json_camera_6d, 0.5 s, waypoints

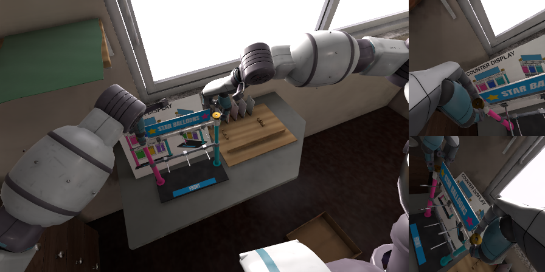R 45 -80 748, 6 64 76, -83 -40 40, 11, tips 20 35 153, 24 79 155, 8 55 91. L -222 1 696, 5 64 77, 57 61 -55, 12, tips 21 -34 153, 23 -78 155, 9 -55 81. Base. Camera 865, -5 -64 -77
{"right": {"position": [0.045, -0.080, 0.748], "rotation": [-0.559, 0.656, -0.508, -0.827, -0.398, 0.396], "gripper": 0.011, "thumb": [0.020, 0.035, 0.153], "index": [0.024, 0.079, 0.155], "middle": [0.008, 0.055, 0.091]}, "left": {"position": [-0.222, 0.001, 0.696], "rotation": [0.820, -0.466, 0.332, 0.570, 0.611, -0.549], "gripper": 0.012, "thumb": [0.021, -0.034, 0.153], "index": [0.023, -0.078, 0.155], "middle": [0.009, -0.055, 0.081]}, "base": [0.000, 0.000, 0.000]}

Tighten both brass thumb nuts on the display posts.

{"right": {"position": [0.046, -0.079, 0.747], "rotation": [-0.988, 0.146, -0.051, -0.145, -0.757, 0.638], "gripper": 0.000, "thumb": [0.024, 0.050, 0.150], "index": [0.025, 0.067, 0.151], "middle": [0.009, 0.055, 0.083]}, "left": {"position": [-0.222, 0.002, 0.696], "rotation": [0.821, -0.466, 0.330, 0.569, 0.612, -0.550], "gripper": 0.000, "thumb": [0.023, -0.050, 0.149], "index": [0.025, -0.065, 0.151], "middle": [0.009, -0.056, 0.079]}, "base": [0.000, 0.000, 0.000]}
